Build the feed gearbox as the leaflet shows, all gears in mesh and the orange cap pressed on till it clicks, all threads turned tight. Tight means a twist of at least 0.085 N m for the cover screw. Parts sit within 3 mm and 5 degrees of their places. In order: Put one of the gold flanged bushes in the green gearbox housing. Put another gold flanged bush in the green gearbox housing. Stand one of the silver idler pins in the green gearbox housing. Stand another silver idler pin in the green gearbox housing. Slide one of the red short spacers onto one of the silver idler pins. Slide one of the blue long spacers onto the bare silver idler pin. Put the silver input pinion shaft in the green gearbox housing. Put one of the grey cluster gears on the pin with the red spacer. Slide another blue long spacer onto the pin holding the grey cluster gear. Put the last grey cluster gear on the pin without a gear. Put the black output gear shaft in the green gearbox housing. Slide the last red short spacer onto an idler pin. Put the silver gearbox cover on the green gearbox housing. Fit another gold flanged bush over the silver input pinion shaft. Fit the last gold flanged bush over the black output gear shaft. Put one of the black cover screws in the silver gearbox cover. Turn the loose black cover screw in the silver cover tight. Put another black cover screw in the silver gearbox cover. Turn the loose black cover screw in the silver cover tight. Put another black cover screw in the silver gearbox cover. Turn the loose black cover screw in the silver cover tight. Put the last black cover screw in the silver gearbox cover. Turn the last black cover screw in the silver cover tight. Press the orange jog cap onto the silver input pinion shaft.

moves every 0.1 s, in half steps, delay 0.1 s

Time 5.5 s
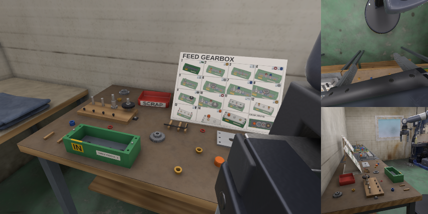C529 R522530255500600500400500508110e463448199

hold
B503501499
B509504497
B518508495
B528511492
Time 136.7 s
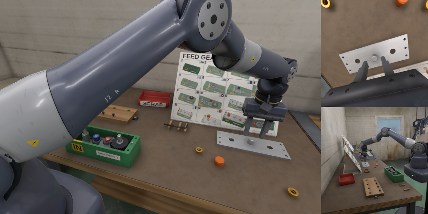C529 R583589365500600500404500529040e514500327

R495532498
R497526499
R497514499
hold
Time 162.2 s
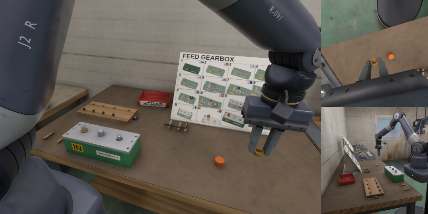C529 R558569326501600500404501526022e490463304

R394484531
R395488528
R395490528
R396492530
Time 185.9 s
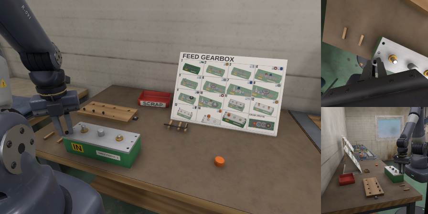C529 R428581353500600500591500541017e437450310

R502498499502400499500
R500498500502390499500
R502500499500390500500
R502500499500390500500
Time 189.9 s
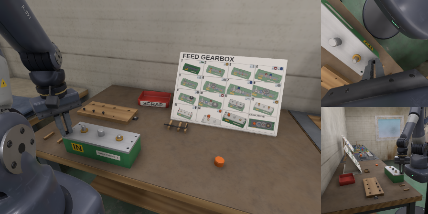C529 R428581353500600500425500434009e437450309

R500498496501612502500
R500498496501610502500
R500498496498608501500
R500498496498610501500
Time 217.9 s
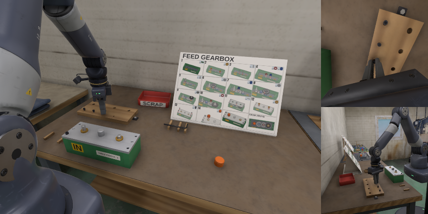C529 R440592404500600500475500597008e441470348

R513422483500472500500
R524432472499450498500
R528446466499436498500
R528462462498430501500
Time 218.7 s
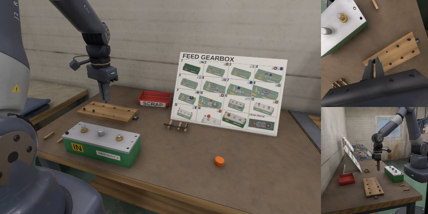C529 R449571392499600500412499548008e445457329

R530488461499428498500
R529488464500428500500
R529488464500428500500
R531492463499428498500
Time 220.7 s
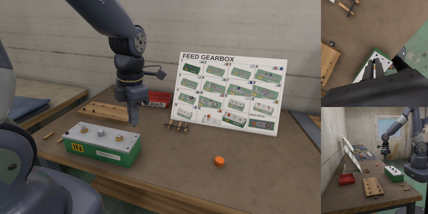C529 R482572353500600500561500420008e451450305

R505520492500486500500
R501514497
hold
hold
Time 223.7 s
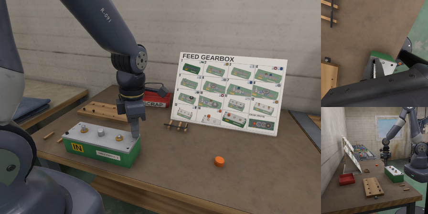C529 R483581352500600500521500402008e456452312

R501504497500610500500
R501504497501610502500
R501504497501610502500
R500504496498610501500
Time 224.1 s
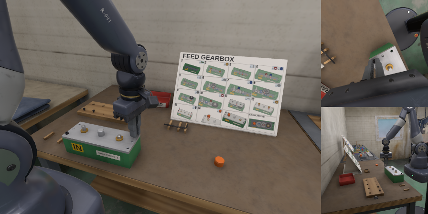C529 R483581353500600501442501419008e456452312

R500504496498610501500
R499504496499610503500
R499504496499612503500
R498504494499610503500
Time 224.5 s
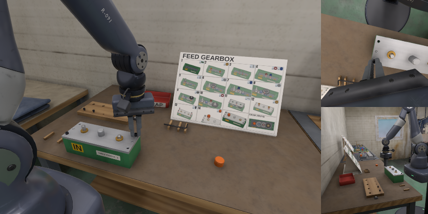C529 R483581353500600501401501488008e457452312

R498504494501610502500
R496504495501610502500
R496504495499612503500
R496504495499610503500
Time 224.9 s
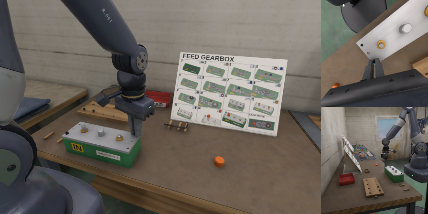C529 R483581353501600501424500565008e457452312

R497504497499610503500
R495504498501612502500
R495504498501612502500
R495504498501610504500
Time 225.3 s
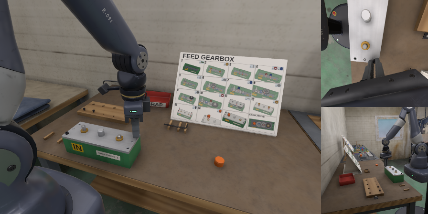C529 R483581352501600500498500600008e457452312

R496504500501610504500
R496504500501610502500
R496504500501612502500
R496504501501612502500
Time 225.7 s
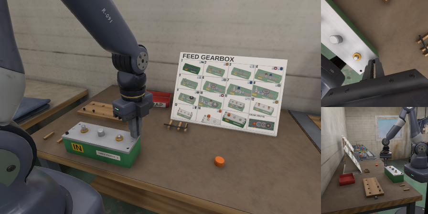C529 R483581352501600500571499570008e457452312

R496504501501610502500
R496504501501612502500
R496504501501604502500
R498504501501564502500
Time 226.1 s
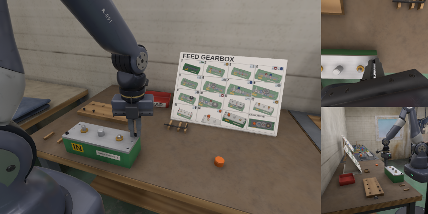C529 R483581352500600500600500493008e457452312

hold
hold
hold
R499504503500502500510
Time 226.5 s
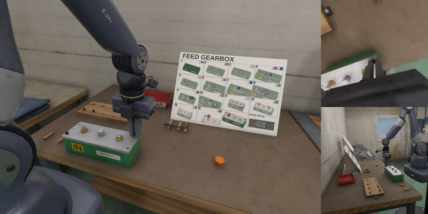C529 R483581352500600500594500466008e457452312

R499504503500502500509
hold
hold
R501498497500474500500
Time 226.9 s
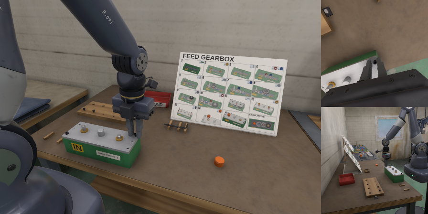C529 R483582352500600500594500465017e457452313

R499498498500430500500
R500500500500400500500
R500500500500392500500
R502500499500390500500
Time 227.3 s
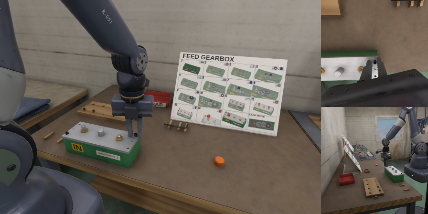C529 R483581352500600500599500510017e457452313

R500500500500390500500
R500500500500392500500
R499498498500390500500
R501498497500388500500
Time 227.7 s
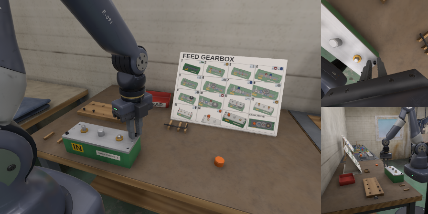C529 R483582352500600500560500580017e457452313

R502500499500390500500
R500500500500392500500
R500500500500392500500
R500500500500390500500
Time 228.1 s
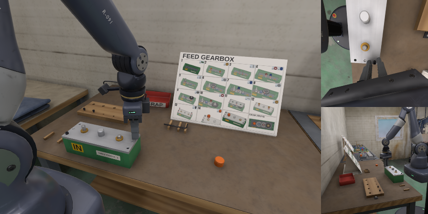C529 R483581352500600500480500598017e457452312

R500500500500390500500
R499500498500390500500
R499500498499390498500
R500500500499390498500
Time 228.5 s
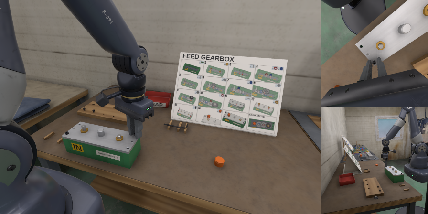C529 R483581352500600500414500551017e457452313

R500498500500390500500
R502498499500390500500
R502500499500392500500
R500500500500390500500
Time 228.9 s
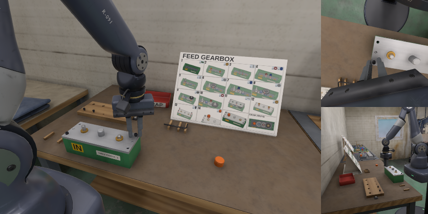C529 R483581352500600500405500470017e457452312

R500500500500390500500
R499500498499390498500
R499500498499390498500
R500498500500390500500
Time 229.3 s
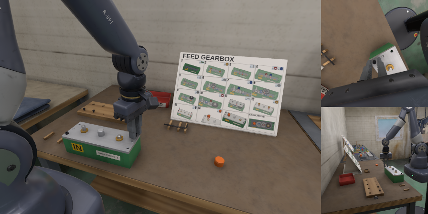C529 R483582352500600500458500409017e457452313

R502498499500392500500
R502500499500416500483
R500500500500458500500
hold
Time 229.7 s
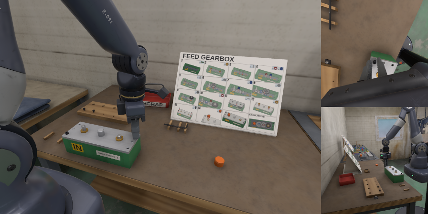C529 R483581352500600500533500405017e457452313

hold
hold
hold
R500500500502526499500
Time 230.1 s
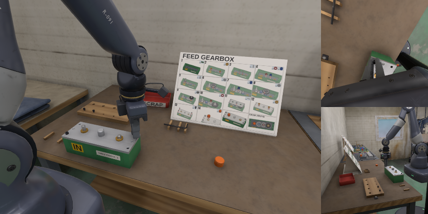C529 R483581352500600499537499407009e457452313

R500500500502570499500
R500500500501600502500
R500500500501610502500
R500500500500612500500
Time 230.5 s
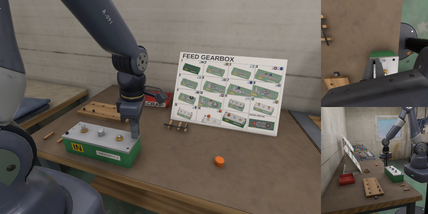C529 R483581352500600500483500401009e457452313

R500500500500610500500
R500500500501610502500
R499500498501610502500
R499500498500610500500
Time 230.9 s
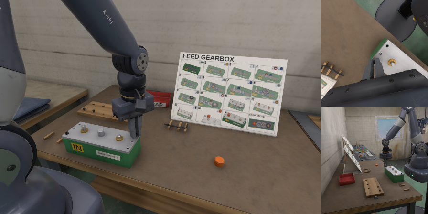C529 R483581353500600500415500447009e457452313

R499500498500610500500
R497500499501610502500
R497500499501610502500
R497500499501610502500
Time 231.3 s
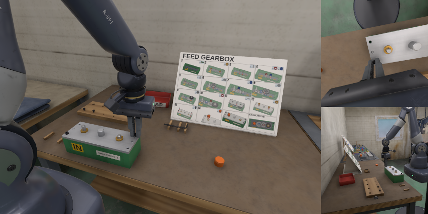C529 R483582353500600500404500528009e457452313

R497500499501608502500
R497500499501610502500
R497500499501610502500
R497500499501610502500
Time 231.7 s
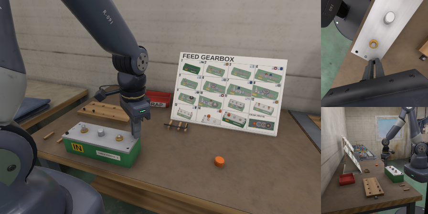C529 R483582352500600500456500590009e457452313

R497500499501610502500
R497500499501610502500
R497500499501610502500
R498500501501610502500
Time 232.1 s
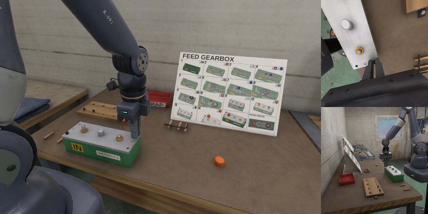C529 R483582352500600500537500593009e457452313

R498500501500610500500
R498500501500610500500
R498500501501612502500
R498500501503610501500
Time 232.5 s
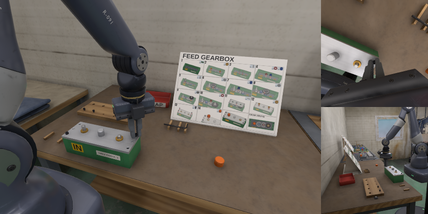C529 R483582352500600500594500534008e457452313

R498500501500610500500
R498500501500586500500
R498500501500540500500
hold
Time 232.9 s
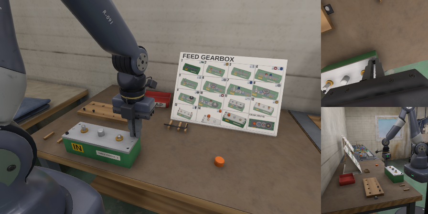C529 R483582352500600500594500467008e457452313

hold
R498500501501500502510
R498500501501500502509
hold
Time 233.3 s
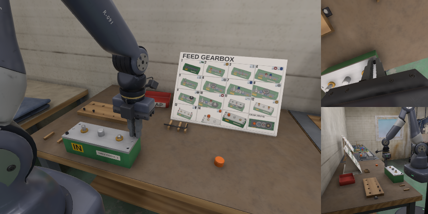C529 R483582352500600500594500465015e457452313

hold
R500498500502490499500
R502498499502452499500
R502500499499412498500
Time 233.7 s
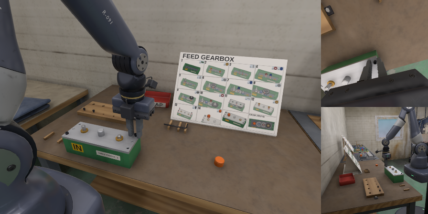C529 R483582353500600500596500472017e457452313

R500500500499394498500
R500500500500390500500
R499500498500390500500
R499500498500390500500
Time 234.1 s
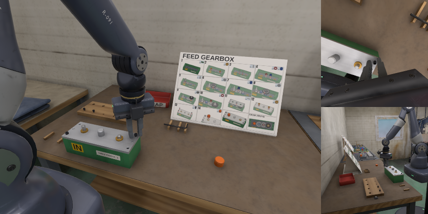C529 R483582353500600500587500549017e457452313

R500498500500390500500
R502498499500390500500
R502500499500390500500
R500500500500390500500
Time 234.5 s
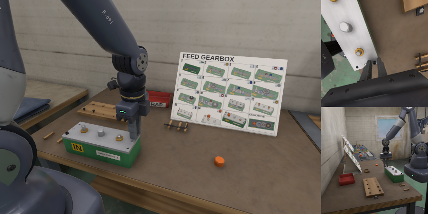C529 R483582352500600500522500598017e457452313

R500500500499390498500
R499498498499390498500
R499498498500390500500
R500500500500392500500
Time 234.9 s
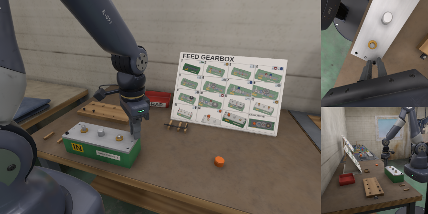C529 R483581352500600500442500581017e457452313

R502500499500390500500
R500500500500388500500
R499500498500390500500
R499500498499390498500
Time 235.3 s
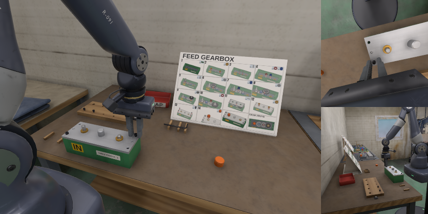C529 R483582353500600500401500511017e457452313

R502498499499392498500
R500498500500390500500
R500500500500390500500
R499500498500390500500
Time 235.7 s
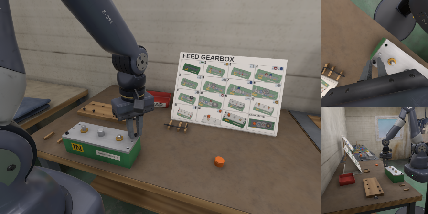C529 R483581353500600500425500434017e457452313

R501500497500390500500
R502498499499390498500
R500498500499390498500
R500500500500398500483
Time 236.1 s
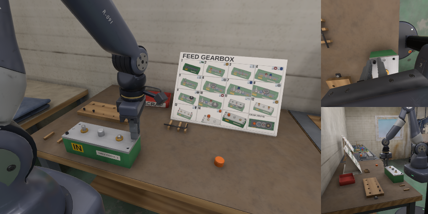C529 R483581353500600500499500400017e457452313

R500500500500436500500
R500500500500478500500
hold
R500498500502508499500
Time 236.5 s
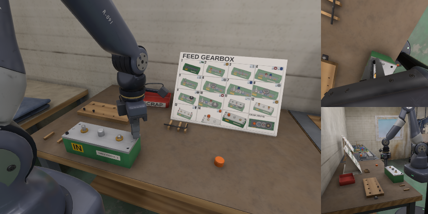C529 R483582352500600499537499407009e457452313

R500498500502548499500
R500500500501590502500
R500500500501606502500
R500500500500610500500
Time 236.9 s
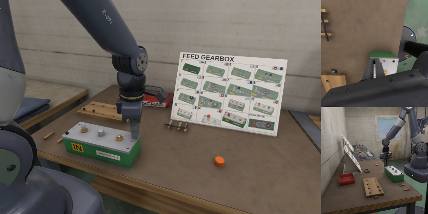C529 R483582352500600500493500400009e457452313

R500500500500610500500
R500500500501610502500
R499500498501612502500
R499500498500610500500
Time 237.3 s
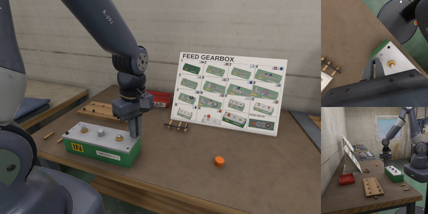C529 R483582353500600500421500438009e457452313

R499500498500610500500
R499500498501608502500
R499500498501610502500
R497500499500612500500
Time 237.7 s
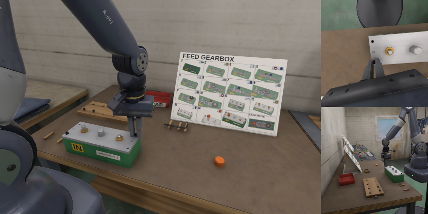C529 R483582353500600500401500517009e457452313

R497500499500610500500
R497500499501610502500
R497500499501610502500
R497500499501608502500
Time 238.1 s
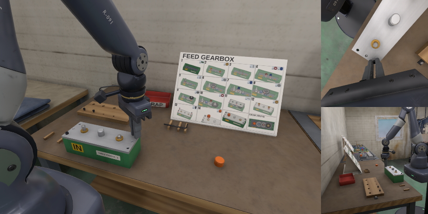C529 R483582353501600500447500585009e457452313

R497500499501610502500
R497500499501612502500
R497500499501612502500
R498500501501610502500
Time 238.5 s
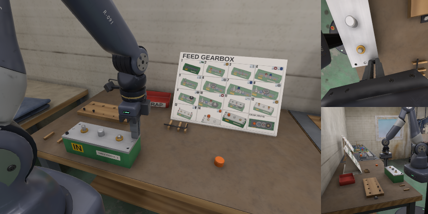C529 R483582352500600500528500596009e457452313

R496500501501608502500
R498500501502610499500
R498500501502612499500
R498500501501610502500
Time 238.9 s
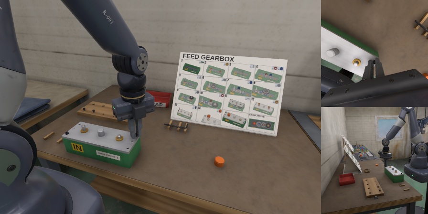C529 R483582352501600500590500544009e457452313

R498500501501610502500
R498500501500602500500
R498500501500564500500
hold
